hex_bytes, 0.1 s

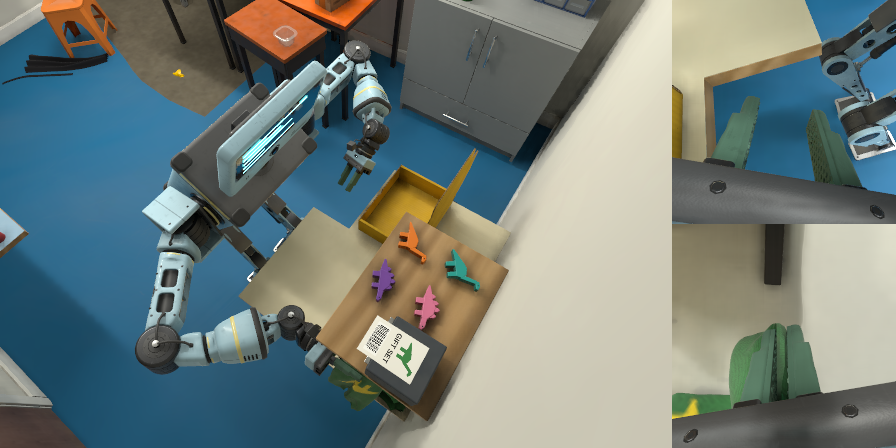R 23 960 103, 81 -6 -59, -57 -29 -76, 7. L -5 1121 739, -51 60 -61, -52 35 78, 40. Base. Camera 1936, -3 89 46, 100 3 0

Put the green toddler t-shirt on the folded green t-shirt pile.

7FF7E788A7E481A7DFF39800800800800800800A31800800800
